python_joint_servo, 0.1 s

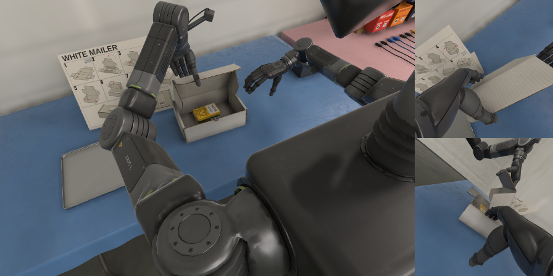R joints 55 33 -38 44 113 -89 -95, 547 -234 842, 1 47 -88, 1 88 47, 96, tips 15 -17 121, 21 109 122, 4 110 123, -13 111 119, -28 109 99. L joints 75 12 -50 73 53 -99 46, 568 33 994, -33 -13 -94, -94 7 32, 96, tips 16 7 123, 21 -105 124, 4 -105 126, -13 -106 121, -28 -103 103. Torso joints 285. Base. Camera -39 228 1454, 59 -22 -77, -41 -91 -6
right.servo_j([0.962, 0.573, -0.660, 0.762, 1.978, -1.553, -1.654])
right.gripper.move(0.096)
right.move_thumb(0.015, -0.017, 0.121)
right.move_index(0.021, 0.109, 0.122)
right.move_middle(0.004, 0.110, 0.123)
right.move_ring(-0.013, 0.111, 0.119)
right.move_little(-0.028, 0.109, 0.099)
left.servo_j([1.313, 0.203, -0.874, 1.279, 0.917, -1.723, 0.794])
left.gripper.move(0.096)
left.move_thumb(0.016, 0.007, 0.123)
left.move_index(0.021, -0.105, 0.124)
left.move_middle(0.004, -0.105, 0.126)
left.move_ring(-0.013, -0.106, 0.121)
left.move_little(-0.028, -0.103, 0.103)
torso.move(0.285)
base.move(0.000, 0.000, 0.000)

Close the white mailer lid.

right.servo_j([0.963, 0.572, -0.661, 0.758, 1.978, -1.554, -1.656])
right.move_thumb(0.015, -0.016, 0.121)
left.servo_j([1.308, 0.207, -0.874, 1.293, 0.917, -1.728, 0.801])
left.move_index(0.021, -0.105, 0.125)
left.move_ring(-0.012, -0.106, 0.121)
base.move(0.001, 0.000, 0.000)
